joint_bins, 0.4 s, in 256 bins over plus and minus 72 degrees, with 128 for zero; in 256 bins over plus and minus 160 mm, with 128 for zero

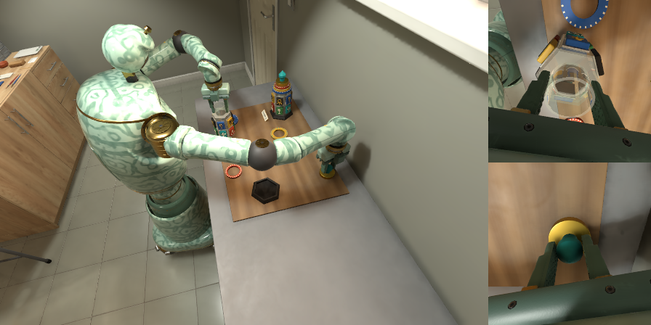R joints 101 58 -98 53 -115 99 -114, 569 -549 47, -1 -1 -100, 98 -21 -1, 33. L joints 115 0 -88 100 -113 110 113, 382 -73 168, 0 1 -100, 75 -66 0, 52. Torso joints 227. Base. Camera 45 -826 787, 30 55 -78, 80 -59 -11

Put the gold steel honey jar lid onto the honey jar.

128 128 128 129 128 128 129 182 128 128 128 128 128 128 128 96 128 128 128 128
